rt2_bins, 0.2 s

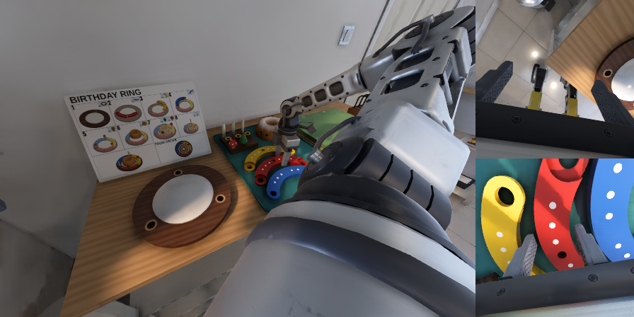R 234 -571 29, 0 0 -100, -74 68 0, 54. L 465 91 235, 0 0 -100, 0 -100 0, 110. Base. Head -54 40. Camera 90 -69 438, 45 -62 -64, -81 -58 0

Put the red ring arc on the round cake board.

0 128 128 125 128 128 128 130 128 128 128 128 128 128 0 128 128 128 128 128
